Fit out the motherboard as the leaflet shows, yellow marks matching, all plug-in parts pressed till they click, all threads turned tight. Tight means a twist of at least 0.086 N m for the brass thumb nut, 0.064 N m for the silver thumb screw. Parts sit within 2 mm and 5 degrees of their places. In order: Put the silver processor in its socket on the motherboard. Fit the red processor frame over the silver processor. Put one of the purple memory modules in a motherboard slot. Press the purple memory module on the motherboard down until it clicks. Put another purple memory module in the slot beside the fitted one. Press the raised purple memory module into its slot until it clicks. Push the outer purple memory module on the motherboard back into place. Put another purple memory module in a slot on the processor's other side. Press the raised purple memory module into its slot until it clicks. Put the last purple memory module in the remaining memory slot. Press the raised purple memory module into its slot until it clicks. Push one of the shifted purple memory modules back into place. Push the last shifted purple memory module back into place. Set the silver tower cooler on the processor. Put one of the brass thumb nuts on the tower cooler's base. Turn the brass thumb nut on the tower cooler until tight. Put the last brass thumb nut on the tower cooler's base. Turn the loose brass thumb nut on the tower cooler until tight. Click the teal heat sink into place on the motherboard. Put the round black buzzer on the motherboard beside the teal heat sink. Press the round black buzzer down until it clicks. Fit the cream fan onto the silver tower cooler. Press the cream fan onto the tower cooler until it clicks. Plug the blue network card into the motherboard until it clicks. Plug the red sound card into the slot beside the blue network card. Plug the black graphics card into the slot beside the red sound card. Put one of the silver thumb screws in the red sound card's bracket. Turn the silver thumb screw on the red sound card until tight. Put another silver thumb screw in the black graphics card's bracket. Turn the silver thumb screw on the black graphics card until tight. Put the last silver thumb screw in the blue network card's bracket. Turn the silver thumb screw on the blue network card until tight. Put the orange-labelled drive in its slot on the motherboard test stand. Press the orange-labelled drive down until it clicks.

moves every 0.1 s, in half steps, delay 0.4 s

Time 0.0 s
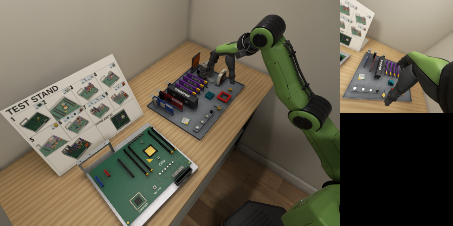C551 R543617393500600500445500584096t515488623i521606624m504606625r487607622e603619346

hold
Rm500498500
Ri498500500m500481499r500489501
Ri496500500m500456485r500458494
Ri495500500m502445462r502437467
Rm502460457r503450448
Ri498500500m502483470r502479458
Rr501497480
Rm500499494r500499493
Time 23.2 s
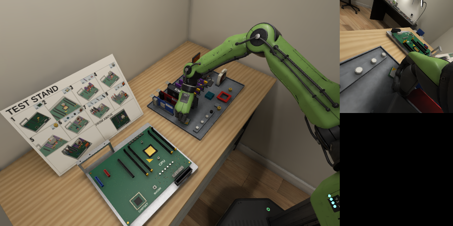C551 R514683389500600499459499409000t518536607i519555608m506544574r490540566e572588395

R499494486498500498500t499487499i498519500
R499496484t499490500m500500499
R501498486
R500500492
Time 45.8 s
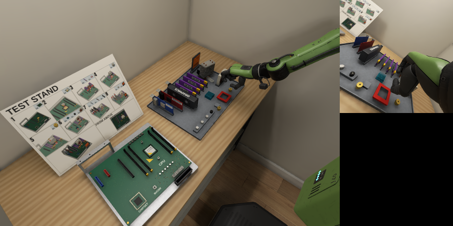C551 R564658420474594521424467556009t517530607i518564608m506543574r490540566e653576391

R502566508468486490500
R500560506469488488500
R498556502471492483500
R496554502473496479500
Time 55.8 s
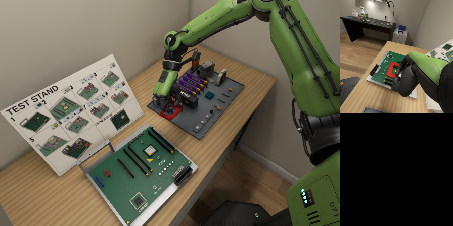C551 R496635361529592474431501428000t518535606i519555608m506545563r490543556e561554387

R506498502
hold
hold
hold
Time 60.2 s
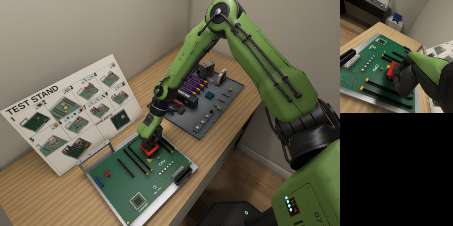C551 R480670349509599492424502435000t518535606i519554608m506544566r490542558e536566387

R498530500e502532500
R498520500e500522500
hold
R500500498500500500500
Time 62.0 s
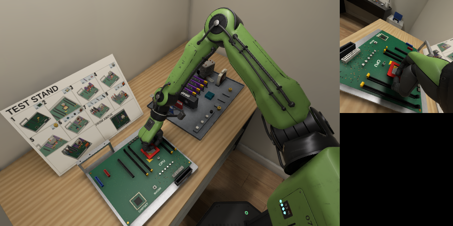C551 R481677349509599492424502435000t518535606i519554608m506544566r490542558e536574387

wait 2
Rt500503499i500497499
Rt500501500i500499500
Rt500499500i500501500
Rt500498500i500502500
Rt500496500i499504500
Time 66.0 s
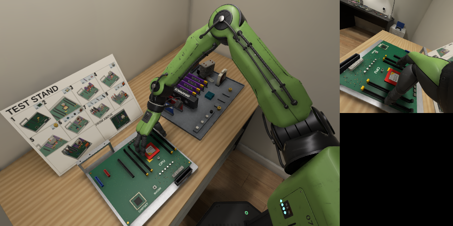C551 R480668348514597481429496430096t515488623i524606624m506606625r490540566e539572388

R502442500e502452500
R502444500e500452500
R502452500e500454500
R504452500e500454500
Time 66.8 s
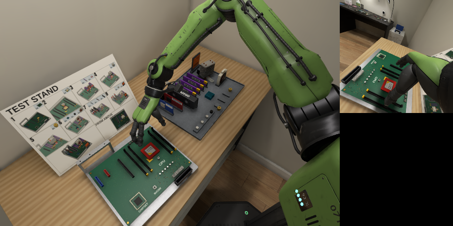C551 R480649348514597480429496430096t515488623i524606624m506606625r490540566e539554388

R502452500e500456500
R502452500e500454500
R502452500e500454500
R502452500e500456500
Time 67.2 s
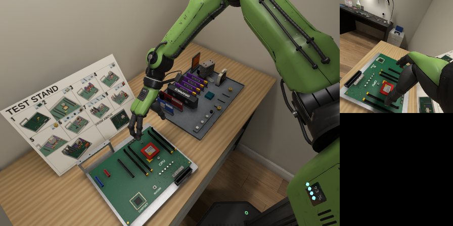C551 R480639348514597480429496430096t515488623i524606624m506606625r490540566e539544388

R502452502e500456500
R502450502e500454500
R504452500e500456500
R504450500e500454500
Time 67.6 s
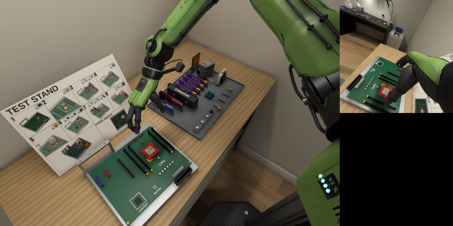C551 R480629348514597481429496430096t515488623i524606624m506606625r490540566e539534388

R504454500e500456500
R502452500e500454500
R502452500e500454500
R502452500e500454500
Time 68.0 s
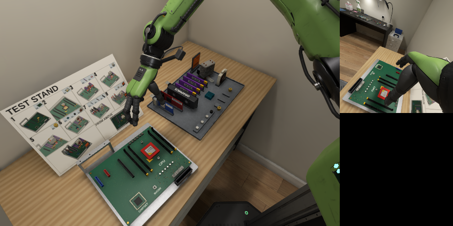C551 R480620348514597480429496430096t515488623i524606624m506606625r490540566e539524388

R504454500e500456500
R504454500e500456500
R502458500e500458500
R502468500e500462500
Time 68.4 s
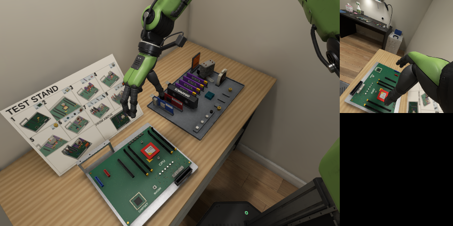C551 R480609348514597481429496430096t515488623i524606624m506606625r490540566e539514388

R502476500e500474500
R500486500
hold
hold
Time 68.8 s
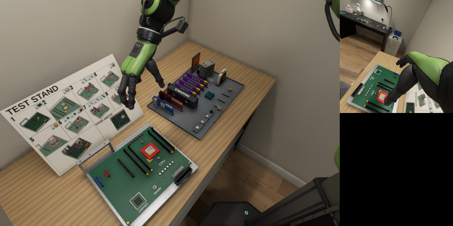C551 R480600348514597481429496430096t515488623i524606624m506606625r490540566e539504388

hold
hold
hold
hold
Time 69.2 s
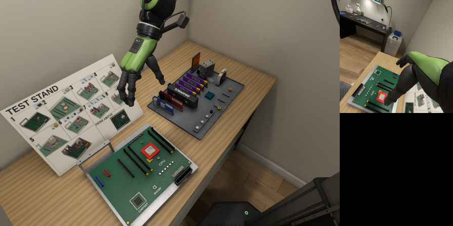C551 R481597348514597481429496430096t515488623i524606624m506606625r490540566e539501388

hold
R499524528498516502500t500510501i500492501m500495500
R499550558498530506500t500517501i500485501m500488500
R502562576498536506500t500515501i500486501m500488500
R504560578500538506500t500513500i500489500m500488500
R504556578502538506500t500514500i500489500m500488500
R506550576504536506500t500514500i500489500m500488500
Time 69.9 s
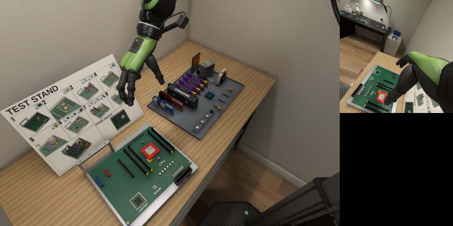C551 R480599350512597480426496433096t515490624i524603625m506605625r490540566e540503389

R506546576506536506500t500512500i500489500m500488500
R508542576508536506500t500510500i500488500m500488500
R510540581508536504500t500509500i500487500m500488500
R512538581510536504500t500509500i500487500m500488500
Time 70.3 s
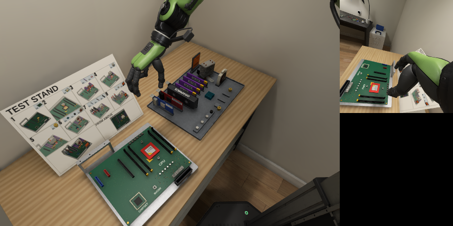C551 R480612367502597477411491455062t515510624i524586626m506588625r490540566e550516397

R514534579510536504500t500509500i500494500m500488500
R516532577510536504500t500503500i500495500m500495500
R516528577512536505500t500503500m500496500
R518526577512536505500t500502499i500496499m500498499
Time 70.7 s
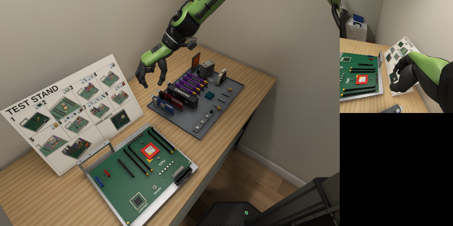C551 R482621384492598482403489480033t515524624i524570626m506573625r490540566e560526400

R520524575512536505500t500507498i499495498m500496498r500500498
R522522575512536505500t500501500i500499500m500499500r501500500
R523518571510536504500t500504499i500499500m500498500r500500499
R527518571510536504500t501506498i499497499m500497499r500500497
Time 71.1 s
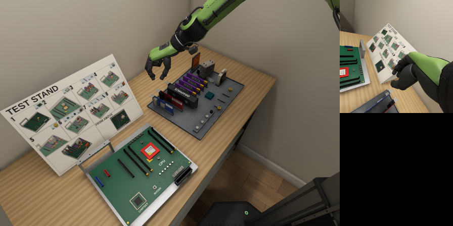C551 R485628401486599492401486506017t515531625i524562626m506563625r490540566e568534401

R527516567512536505500t500498500i500502500m500501500r500500501
R529514565512536503500t499496502
R529510563512536503500t499495502
R529510561510536502500
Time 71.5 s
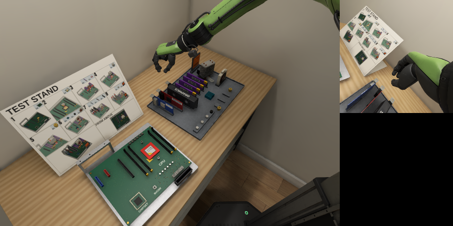C551 R489633416482598502405482527010t515534624i524559625m506560625r490540565e575542400

R529510557510536502500
R531508556510536502500
R532506552510536502500
R530506547508536502500
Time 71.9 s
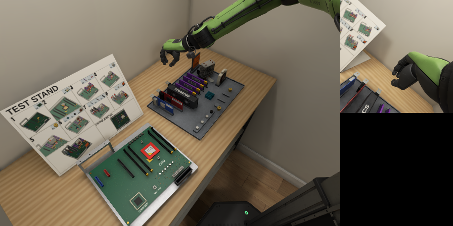C551 R496636433482597516418477552012t515533624i524561625m506561625r490540566e580549399

R532504544508536502500
R530502542508538502500
R530502538508538502500
R530502534506538502500
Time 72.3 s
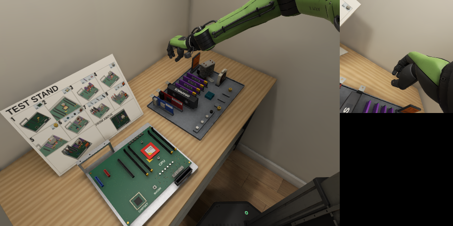C551 R503638445486595527435471570013t515533624i524561625m506561625r490540566e582555397

R529498529506536502500
R529498523506536500500
R529498517504538500500
R527498513504538502500
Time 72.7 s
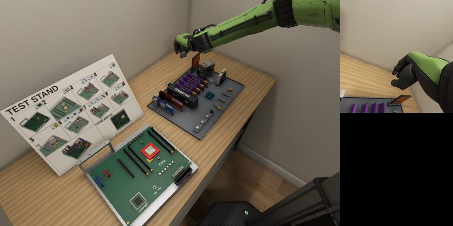C551 R510639454493594534457466583013t515533624i524561625m506561625r490540566e582562394

R526498509502536502500
R524496505502536500500
R522494499502538500500
R520494495500538500500
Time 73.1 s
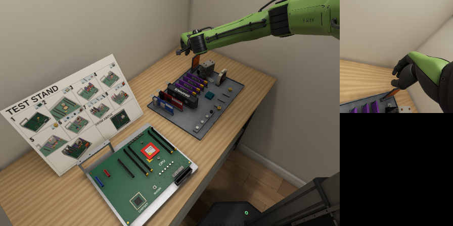C551 R516639460502592539481462591013t515533624i524561625m506561625r490540566e580568391

R517494489500538500500
R515492485498536500500
R511490481498536500500
R507488476496538500500
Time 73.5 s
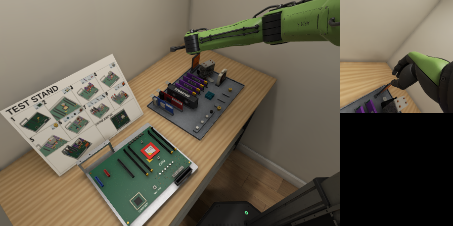C551 R522639461511592538507461592013t515533624i524561625m506561625r490540566e575573389

R506486468496538500500
R504486462496536500500
R504490454496536500500
R505504448496534502500
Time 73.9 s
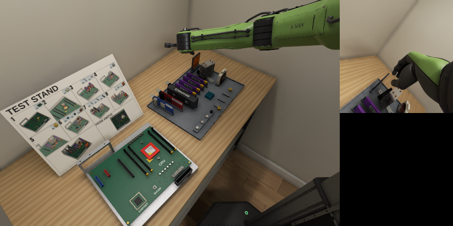C551 R525638458521592533532462587013t515533624i524561625m506561625r490540566e569577386

R504544464494520506500
R503576486493506512500
R502560496496500508500
R500522500498498504500
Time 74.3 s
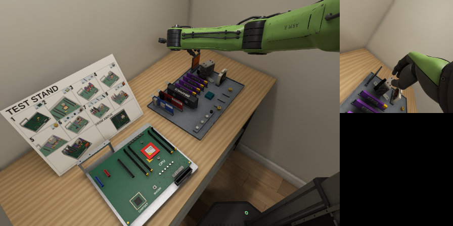C551 R526635450528593523554465576013t515533624i524561625m506561625r490540566e562579384

hold
hold
hold
hold
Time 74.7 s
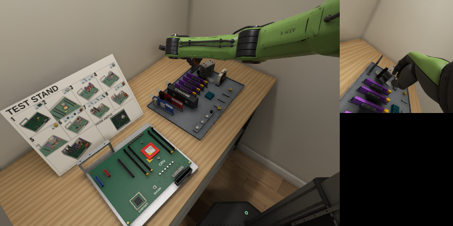C551 R527646445525595517563471572013t515533624i524561625m506561625r490540566e558583380

R502544502496500508500
R504586502489498514500
R504598498487496515500
R500582500489496517500
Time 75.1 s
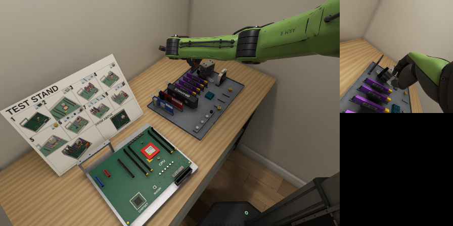C551 R527647445524596517562471573013t515533624i524561625m506561625r490540566e558583379

R500550500
hold
hold
hold
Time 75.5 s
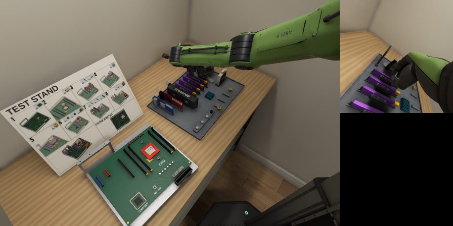C551 R527663445515598510563482575013t515533624i524561625m506561625r490540566e553585376

R500512502494498502500
R500524502488498505500
R500524498492498506500
R500518498500498506500
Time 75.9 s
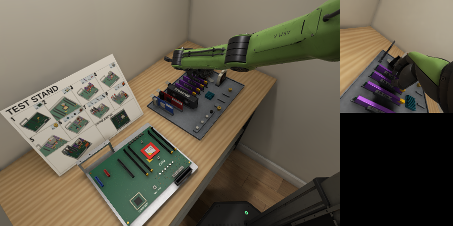C551 R527667445512599509563486576013t515533624i524561625m506561625r490540566e550586374

R502514498504498506500
R504512498504498506500
R502510498
R500506500502500504500
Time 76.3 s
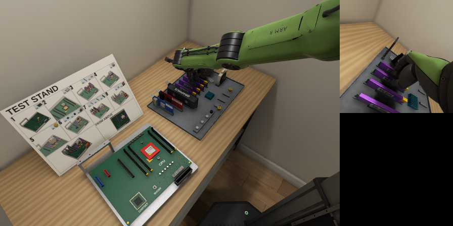C551 R527671445509600503563492577013t515533624i524561625m506561625r490540566e544583374

hold
hold
Rt500504500i500497500m500497500
Rt500505500i500496500m500496500
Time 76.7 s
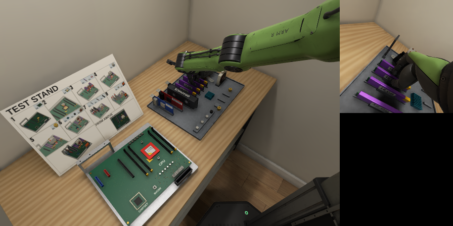C551 R527674445505600506562493578013t515533624i524561625m506561625r490540566e545585373

Rt500505500i500496500
Rt500505500i500496500m500496500
Rt500499500i500495500m500496500
Rt501504498i499498499m500499499
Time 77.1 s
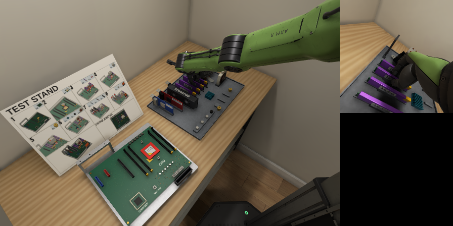C551 R527674445504600506562493578009t515535624i524559625m506559625r490540566e545585373

Rt502514495i499496498m500496498r500500498
Rt502523491i498493496m500494496r500500497
Rt502523491i498490496m500491496
Rm499491495r500500497
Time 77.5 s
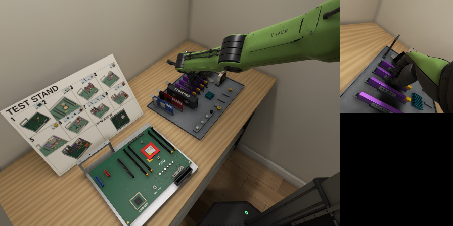C551 R527674445504600506562493578005t515536625i524555626m506556625r490540566e545585373

Rr500500497
Rr500500497
Rr500500497
hold
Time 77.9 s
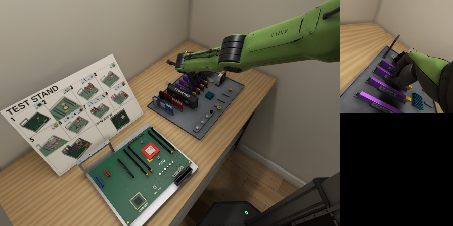C551 R527674445504600506562493578002t515540624i524556625m507556625r490540563e545585373

R500488500r500501497e498488500
R500472500e498472500
R500460498e500460500
R502460498r499501499e500462500
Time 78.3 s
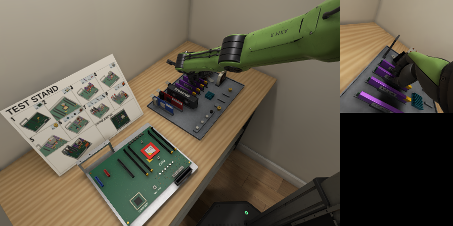C551 R527674445504600506562493578002t515540624i524556625m505556624r490540559e545585373

R502472498e500474500
hold
hold
R498502500
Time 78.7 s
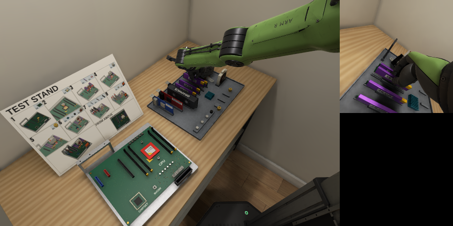C551 R527668445504600506562493578002t515540624i524556625m505556624r490541557e545580373

hold
hold
R498478500502502492500
R498456500507504486500
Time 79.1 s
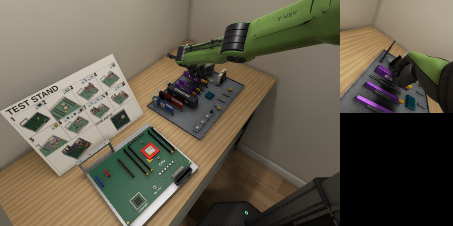C551 R527666445504600506562493578002t515540624i524556625m505556624r489542556e545576373

R498442500509504484500
R500438498511504486500
R498426498511502486500
R498416496511502485500
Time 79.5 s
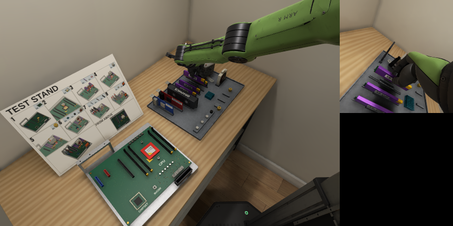C551 R527663445508599507563490577002t515540624i524556625m505556624r489542556e546577373

R496408496509504484500
R496410494507508486500
R491438486498518490500
R483474473490526498500
